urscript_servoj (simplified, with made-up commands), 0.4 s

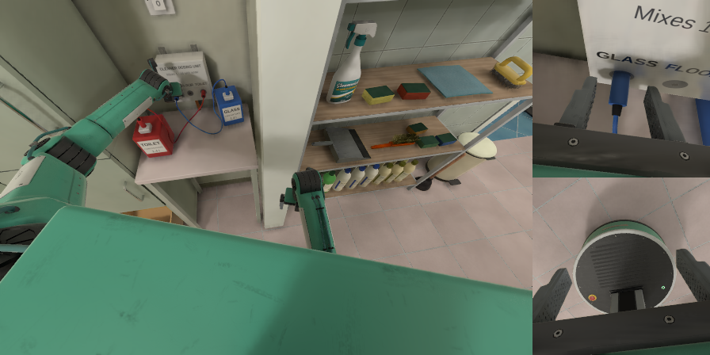R joints 1 -8 -24 109 -7 -113 22, 420 -55 879, 0 0 -100, 0 -100 0, 110. L joints 54 50 -53 65 -140 49 39, 807 561 1037, 67 24 -70, 34 -94 0, 50. Torso joints 800. Base. Camera 123 15 1575, 51 9 -85, 18 -98 0
right: servoj([0.0136, -0.1333, -0.4245, 1.9015, -0.1262, -1.9653, 0.3805])
right: rq_move(0)
left: servoj([0.9390, 0.8703, -0.9181, 1.1409, -2.4463, 0.8562, 0.6761])
left: rq_move(139)
set_torso([0.800])
set_base([0.000, 0.000, 0.0000])

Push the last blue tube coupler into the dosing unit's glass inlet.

left: servoj([0.9312, 1.0344, -0.9167, 1.4596, -2.4282, 1.0126, 0.8042])
